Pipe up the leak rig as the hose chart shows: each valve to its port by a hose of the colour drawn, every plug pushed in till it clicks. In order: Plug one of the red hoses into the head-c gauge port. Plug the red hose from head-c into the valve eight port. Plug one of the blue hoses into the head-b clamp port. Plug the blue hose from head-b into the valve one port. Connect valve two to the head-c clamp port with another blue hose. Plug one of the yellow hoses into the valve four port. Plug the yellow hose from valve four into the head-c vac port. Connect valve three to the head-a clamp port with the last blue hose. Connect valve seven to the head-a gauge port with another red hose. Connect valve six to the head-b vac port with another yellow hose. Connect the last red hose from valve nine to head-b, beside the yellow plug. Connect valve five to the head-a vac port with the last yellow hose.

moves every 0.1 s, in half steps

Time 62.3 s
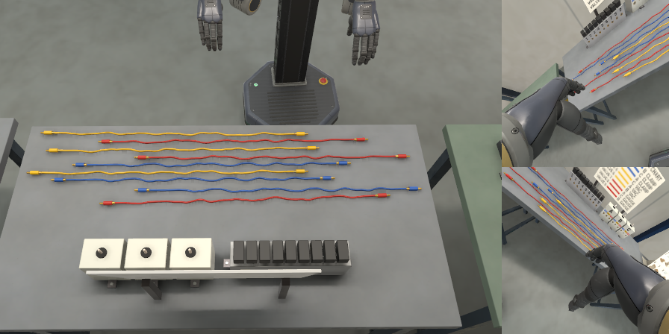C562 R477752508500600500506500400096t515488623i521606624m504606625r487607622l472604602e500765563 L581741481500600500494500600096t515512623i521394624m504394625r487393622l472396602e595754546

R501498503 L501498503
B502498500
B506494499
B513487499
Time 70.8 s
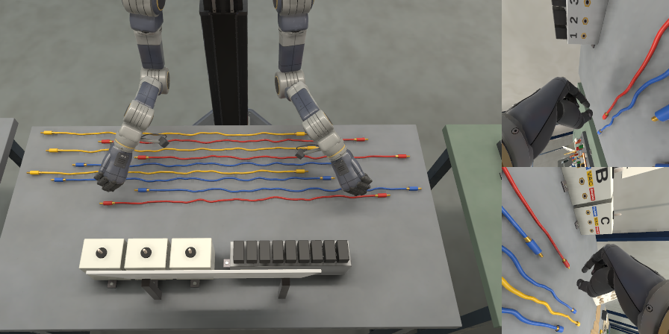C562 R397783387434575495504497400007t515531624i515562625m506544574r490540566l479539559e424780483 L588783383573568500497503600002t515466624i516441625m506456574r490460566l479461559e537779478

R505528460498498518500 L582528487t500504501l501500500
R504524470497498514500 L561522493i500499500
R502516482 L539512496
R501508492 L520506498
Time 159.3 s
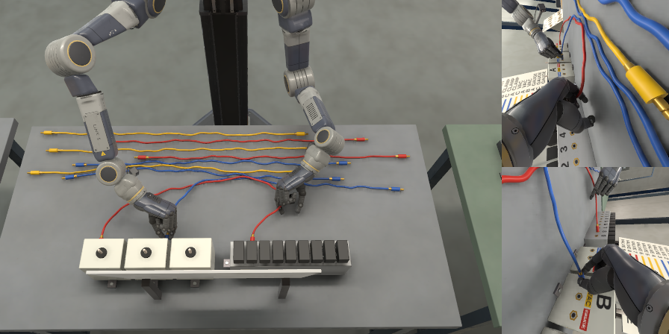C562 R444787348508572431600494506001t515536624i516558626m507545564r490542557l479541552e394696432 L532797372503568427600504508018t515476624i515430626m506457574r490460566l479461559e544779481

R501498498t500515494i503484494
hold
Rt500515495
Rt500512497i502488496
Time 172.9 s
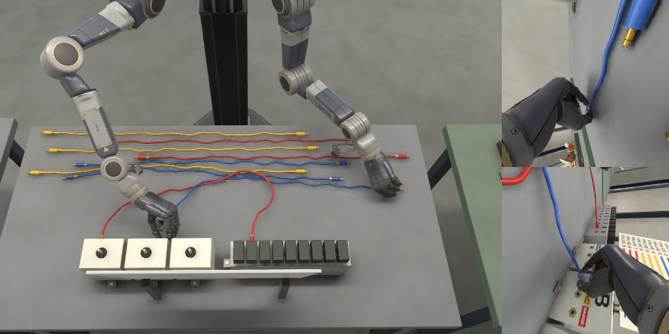C562 R444786348503570429600496500009t515529624i515564625m507543574r490540566l479539559e386703436 L613798390573568491508504600007t513469624i515438625m506456575r490460566l478461560e542780485

hold
Lt502495500i500505500
Lt502494500i501505500
Lt502494500i501506500
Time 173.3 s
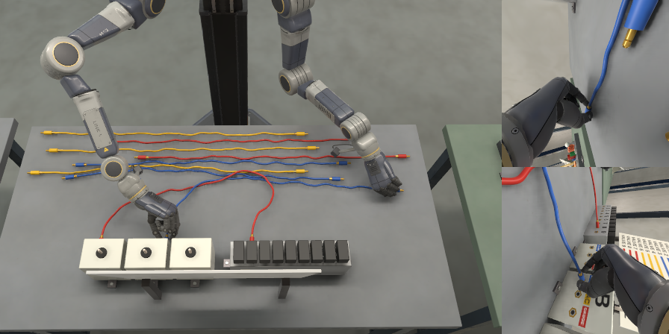C562 R444786348503570429600496500009t515529624i515564625m507543574r490540566l479539559e386703436 L613798389573568491509504600003t513466625i515439626m506456575r490460566l478461560e542780485

Lt502495500i501508500
L501508504t502498499i501504499
Lt502494498i501508497m500500498r500500499l501500499
Lt502489496i502511495m500500497r500500497l501500497
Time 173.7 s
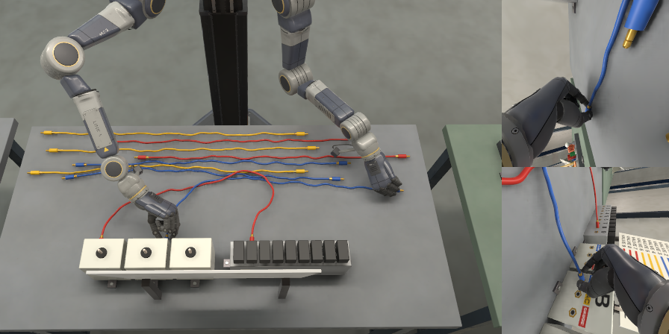C562 R444786348503570429600496500009t515529624i515564625m507543574r490540566l479539559e386703436 L613798389573568491509505600001t514464624i515440626m506456574r490460566l479461559e542780485

Lt502490497m500500497
Lt502490497i502512496m500500497r500500497
L496504505502500501500m500500497r500500497l501500498
L489498503501500498500m500500497l501499498
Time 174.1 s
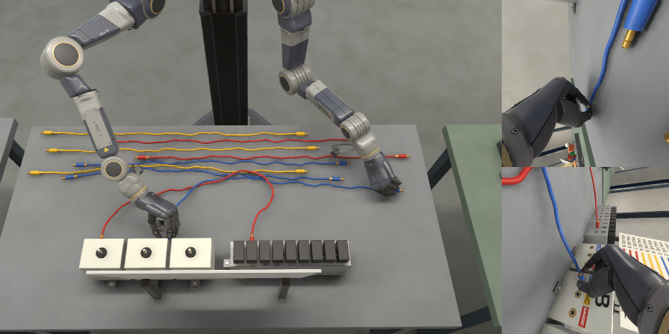C562 R444786348503570429600496500009t515529624i515564625m507543574r490540566l479539559e386703436 L612798390573568491508504600000t514463624i516441626m507456570r490460562l479461556e542780485

L475490498501504496500m500500497r500500497l500500498
L463478492500510494500m500500497r500500497l500500498
L458476494500520494500t501493498i501509497m500500497l500500498
L459484497499528496500t501496499i501506498m500500497r500499498
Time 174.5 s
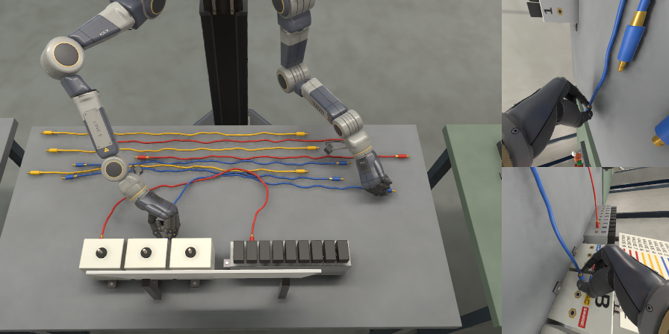C562 R444786348503570429600496500009t515529624i515564625m507543574r490540566l479539559e386703436 L605795388574565485517504599000t514464624i516441626m507456567r490460559l479460554e540781487

L466490499499534497500m500500499r499498500l500499500
L473494499498536499500t501495499m500500501
L477496499500536500500t501494498m500500502r500499501l500500501
L479496499500536500500r500500501
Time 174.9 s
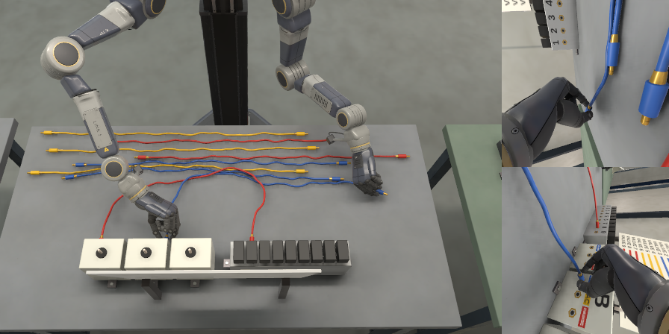C562 R444786348503570429600496500009t515529624i515564625m507543574r490540566l479539559e386703436 L598793386568564464545504589001t514465624i516441626m507456567r490458559l478460554e539781490

L482496498498536499500
L482496496498538499500t500493498i501507498
L483496494501538498500t500492498i501508498
L484494491499536497500t500493498i501507498
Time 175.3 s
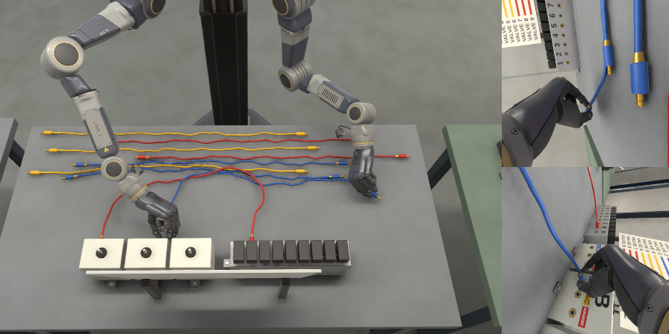C562 R444786348503570429600496500009t515529624i515564625m507543574r490540566l479539559e386703436 L594792384556563446568503574001t514464624i516441626m507456567r490459560l478460554e542781489

L483496488498536499500i501508498
L482494485498536499500t501494499i501506499
L480494483498536499500
L479494480498536499500i501506498
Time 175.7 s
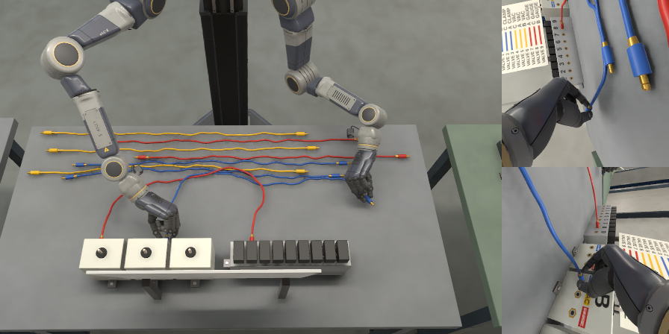C562 R444786348503570429600496500009t515529624i515564625m507543574r490540566l479539559e386703436 L589791380539561432585504553001t513465625i516441626m507456567r490459560l478460554e547780485

L478492476498536499500
L475492473498536499500
L471492467498536499500
L466492463497536501500
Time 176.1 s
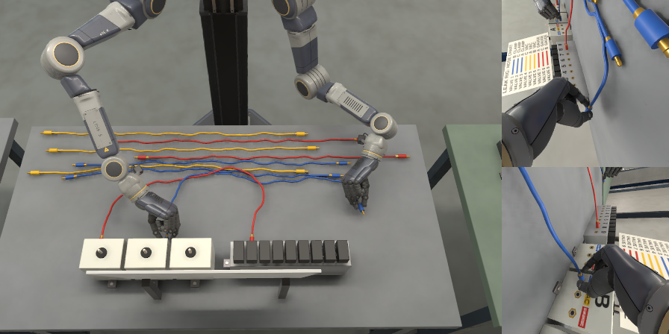C562 R444786348503570429600496500009t515529624i515564625m507543574r490540566l479539559e386703436 L583790374523560423595504531001t514465625i516442626m507456567r490459560l478460554e554776478

L460490461496536501500
L451490456496536499500
L443492449498534499500
L437494441498532499500
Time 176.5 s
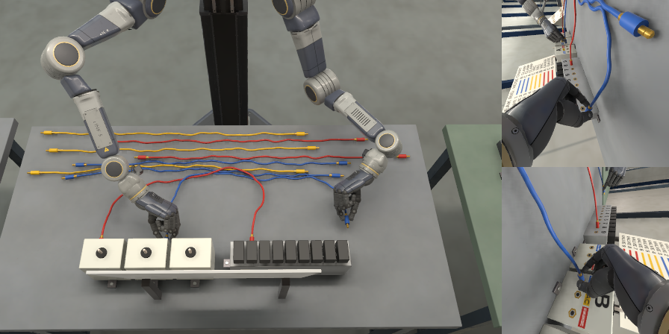C562 R444786348503570429600496500009t515529624i515564625m507543574r490540566l479539559e386703436 L571789362499559419600504502001t513465625i516442626m507456567r490459560l478460554e560770467

L446496446498524499500
L465496459500514500500
L484496473t502492498i501507498
L494496485t502494498i501505498
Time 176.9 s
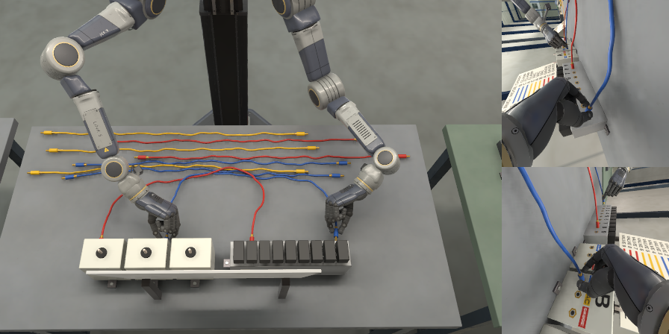C562 R444786348503570429600496500009t515529624i515564625m507543574r490540566l479539559e386703436 L564788353491558419600504492001t514465625i516442626m507456567r490459560l478460554e562764458

L498498493
Lt501494498m500500501l501500501
hold
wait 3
L501498504
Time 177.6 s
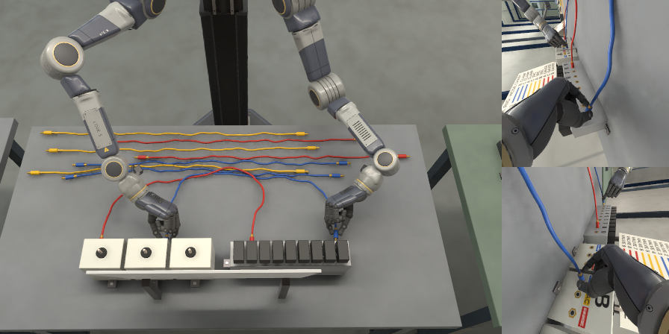C562 R444786348503570429600496500009t515529624i515564625m507543574r490540566l479539559e386703436 L564788352491558419600504492001t514464624i516441626m507456568r490459560l479460555e562763457

hold
hold
hold
L500498500502496501500t501492498i501507498m500500499
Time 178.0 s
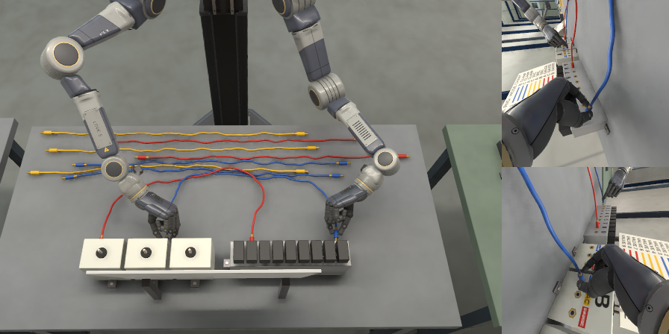C562 R444786348503570429600496500009t515529624i515564625m507543574r490540566l479539559e386703436 L564788352492559419600504493001t514464624i516441626m507456568r490459560l479460555e562763457

L499496497506492500500i501508498r500500499l500500499
L496496494508490501500m500500498
L494496492508490501500r500499498e506494496
L497496491506494500500
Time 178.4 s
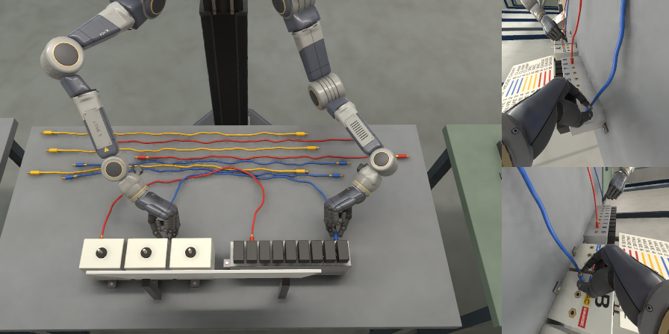C562 R444786348503570429600496500009t515529624i515564625m507543574r490540566l479539559e386703436 L563788351496563422600505499001t514464625i516441626m507456566r490459559l478460554e562763457

L501496492504498499500
L499494491507498498500
L496490492511494497500
L496490492513494500500m500500499l500499499
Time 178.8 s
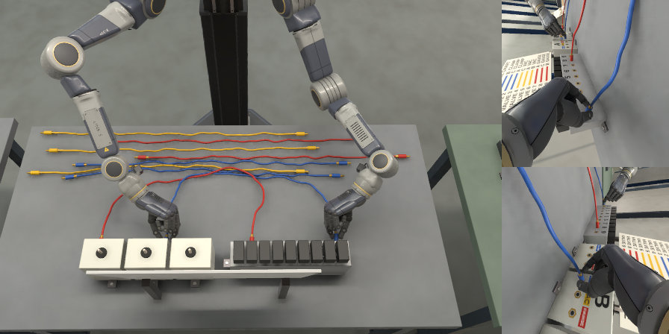C562 R444786348503570429600496500009t515529624i515564625m507543574r490540566l479539559e386703436 L563787349500568427600504503001t515464625i516442626m507456566r490458558l478460554e563761455

L497490491511496499500t500490497i501509497
L499494491506498500500t500489497i501510497m500500498r500499499l500499498
Lt500487496i502512496m500499498r500499498
L499498497t500486495i502513496
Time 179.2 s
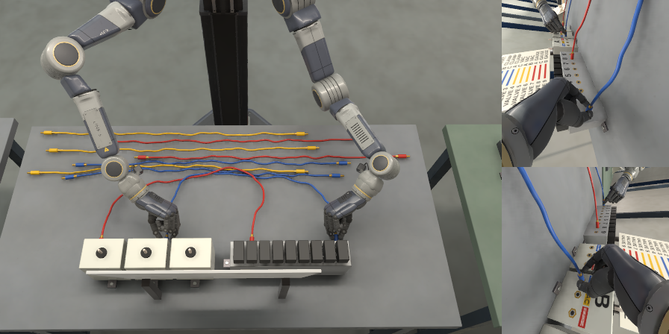C562 R444786348503570429600496500009t515529624i515564625m507543574r490540566l479539559e386703436 L563787348500572430600504504001t515464625i516442626m507455564r490457557l478459552e564758452

Lt500485495i502514495m500500498
Lt500484494i502515494
hold
Lt500489496i502511496
L500500500498502499500t500496499i501504499
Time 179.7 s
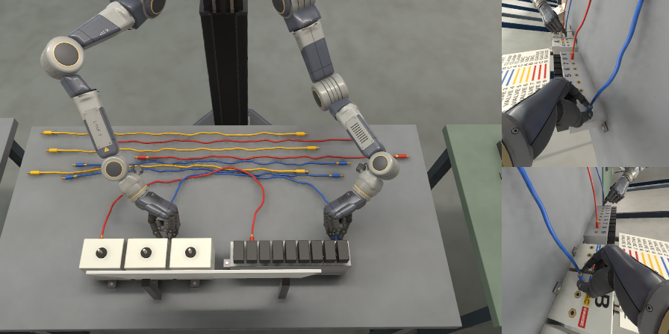C562 R444786348503570429600496500009t515529624i515564625m507543574r490540566l479539559e386703436 L563787348500572430600504504000t515464624i516442625m507455563r490457556l478459551e564758452

L501502503497506501500t500501500i500499500m500500501
L501504503497506501500t500502500i499498500
L499504502497506501500t500503500i499497500
L499504502497504501500t500504500i499496500
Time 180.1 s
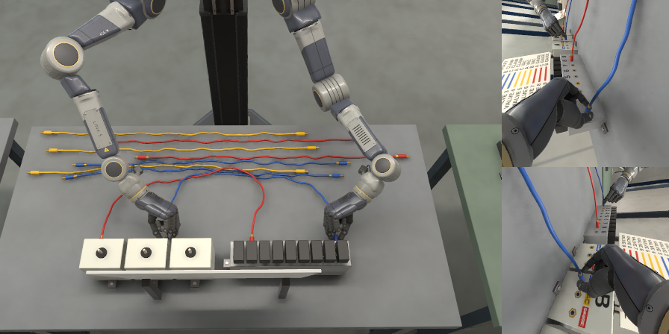C562 R444786348503570429600496500009t515529624i515564625m507543574r490540566l479539559e386703436 L563788348497570429600504500005t515467625i515439626m507455564r490457556l478459551e564757452

L499500502t500504500i499496500m500501504r500501502l500501501
Li500498500m500500504r500503504l501502505
Lm499500503r500501505l501502505
Lt501494500i501506500m499500508r500501508l501501507
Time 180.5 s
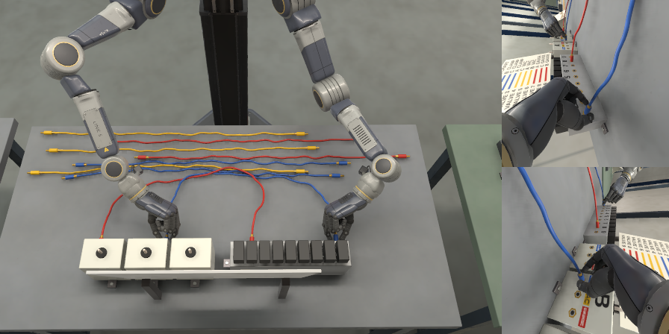C562 R444786348503570429600496500009t515529624i515564625m507543574r490540566l479539559e386703436 L563788348496570429600505499009t514470625i515436626m506456567r490459561l479461556e564757451

hold
Li500507500r500501504
Lt500499500i501507500
Lt501489497i502512496m500500499r500500499l500500499
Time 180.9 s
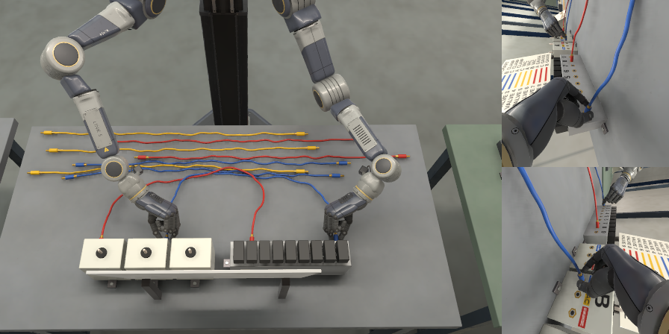C562 R444786348503570429600496500009t515529624i515564625m507543574r490540566l479539559e386703436 L563788348496570429600505499003t515466625i516442627m506456574r490460566l479461560e564757452

Lt502477491i504522489m500500497r500500497l500500497
L500498500t504468485i506529483
L499498496i504528484m500500497r500500497l501500497
L497496489t504470486i501528485m500500497r500500497l501499497
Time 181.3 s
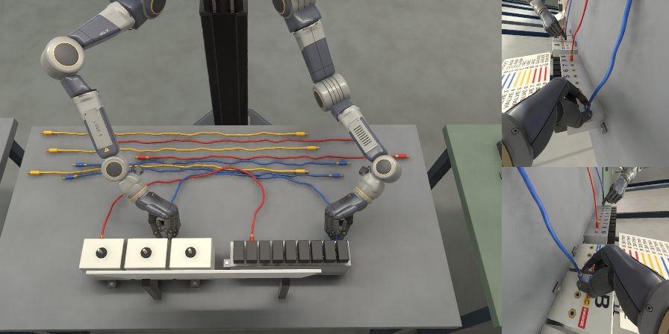C562 R444786348503570429600496500009t515529624i515564625m507543574r490540566l479539559e386703436 L563788347496571429600505499000t514463624i517444625m506456571r490460563l479461556e564757451

L497492482m500500497r500500497
L499490477m500500497r500500497l500500498
L500492475t505471486m500500497r500500497l500500498
L498492480
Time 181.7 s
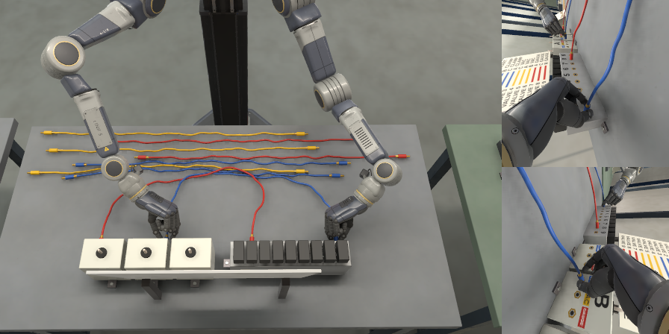C562 R444786348503570429600496500009t515529624i515564625m507543574r490540566l479539559e386703436 L563789345496571430600505499000t518461623i517446624m506456567r491460559l479460553e564754448

L500490494m500500497r500499498l500499498
L500484506t499476489i504523488m500500497l500499498
L499482510
Lm500499498r499499499l500499499
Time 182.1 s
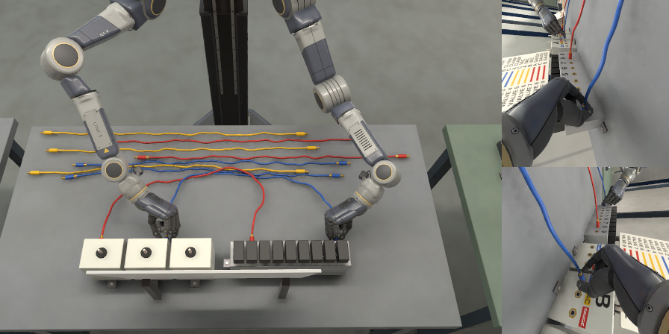C562 R444786347503570429600496500009t515529624i515564625m507543574r490540566l479539559e386703436 L563789345496571429600505499000t519458623i517449624m506456564r491459557l479459551e564755449

hold
Lt499475488i504524487r499499499
Ri500501500 Lt499481492i503518491r500499499
R499498502t501505499i501495499m500500499r500500499 L499484504t500494498i501507498r501500500
R499496502t500501500i500498500m499500500r499500500 L499482502t500501500i500499500r500501501
R497488508t501507498i501494498m500500499r500500499 L500474506t500502500i500499500
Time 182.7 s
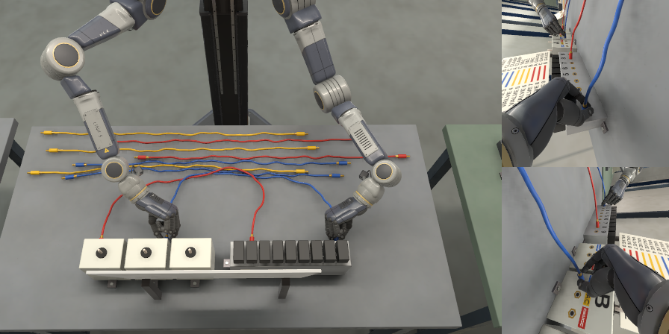C562 R444786347503570429600496500006t515532624i516562625m507543574r490540566l479539559e386702436 L563789345496570429600505499000t519459623i517447625m506455563r490458557l478458551e564755449

R495478515t500499501i500501501m500500501r500500501 L500464513498498499500t499503499i499498499
R487462527499506502500t500505499i500496499m500500499r500500499 L499456521498490499500t498502499i499500498
R474454540500512500500t501509497i501491497m500500497r500500497l500500498 L498460531503480499500t497503500i499498499m500500502r500500502l501502503
R453464546498522499500t500497501i500502501m500500501r500501500l500500501 L497466539503472499500t497505501i499494501m500503505r500499504l501503503
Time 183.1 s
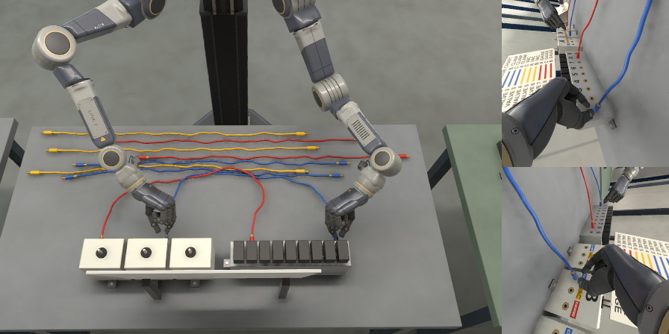C562 R441779353499570429600496495000t515537623i516557624m506543573r490540565l479539559e381696441 L563780348502570428600504507000t519464623i517443624m506455563r490459558l478459552e564759453

R439480549498530499500i499506502m500500502r500500501l500500501 L496470543500466500500t497504501i499495501m500502508r500501506l500502505
R435492548500534500500t499492502 L497480546500464500500i499496501m500500504r500501503
R437498544500534500500 L499486546500464500500m500500502r500500502l500500503
R442502542499532502500 L500492544498464499500t499501500m500500502r500500502
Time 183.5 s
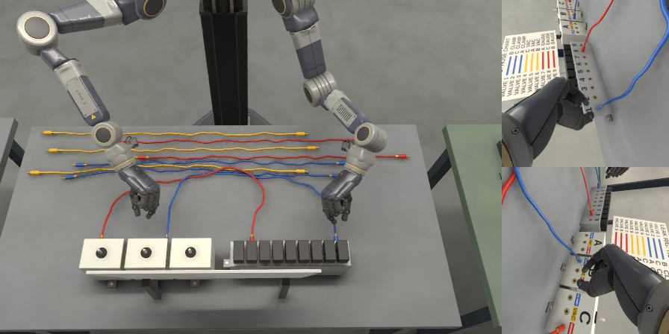C562 R429776361484570430597496474007t515531624i515562625m506543575r490540566l479539560e367700455 L564776357519570431595504530006t516468624i516438625m506456569r490460563l478461556e558769465

R445500539499534502500 L501496542498464499500m500500502l501500502
R448500535500534500500 L501500540500464500500m500500502r500500502
R450502536500534500500 L501502540500464500500m500500502r500500502l500500502
R451502534499534502500 L500502538501464498500m500500502
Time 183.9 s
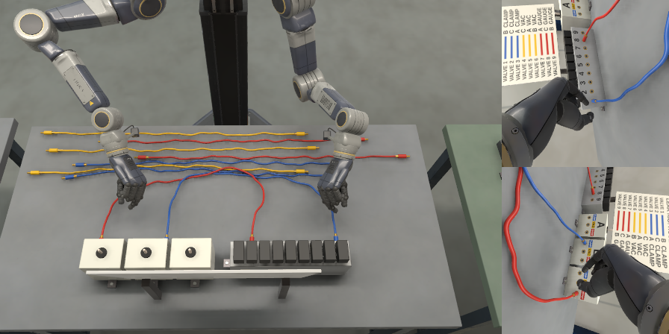C562 R414777371465569437586496448007t515531624i515563625m506543575r490540566l479539560e360710467 L565775367539569439582504557007t515469624i515437625m506457572r490460565l479461559e551776475

R451502534499534502500 L500502538501464498500m500500502l500500501
R451502534499534502500 L502502539498464499500m500499502
R451502532498534499500 L502506539498464499500
R451504532498534499500 L503506537500464500500
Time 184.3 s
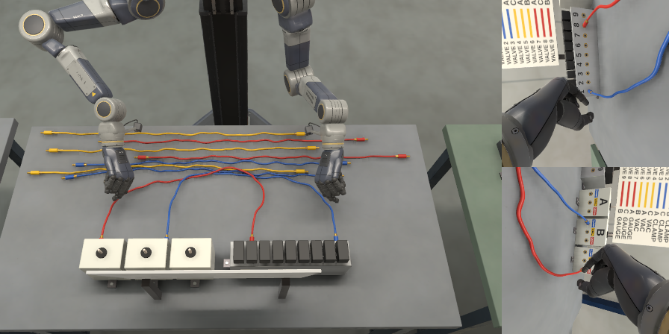C562 R403777378450569448570496428007t515531624i515563625m506543575r490540566l479539560e357720477 L566776375554569452563504577007t515469624i515437625m506456574r490460566l478461560e544780483

R451504534499534502500 L503506537500464500500
R449506534499534502500 L504508537500464500500
R449510534499534502500e501526523 L504512539501464498500
R446514535499534502500 L504514539501464498500
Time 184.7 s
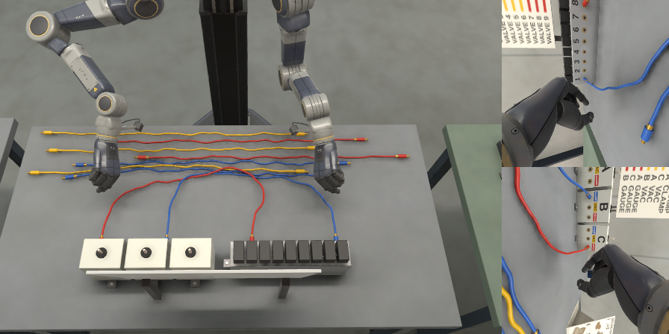C562 R391779386438568462549496413007t515531624i515563625m506543575r490540566l479539560e357727484 L566778384565569468541504591007t515469624i515437625m506456574r490460566l479461560e539781489

R443516538500534500500 L506514540498464499500
R439520539500534500500 L507518542498464499500
R436524540499534502500 L506520544500464500500
R438526540499528502500e504518531 L504522544501466498500
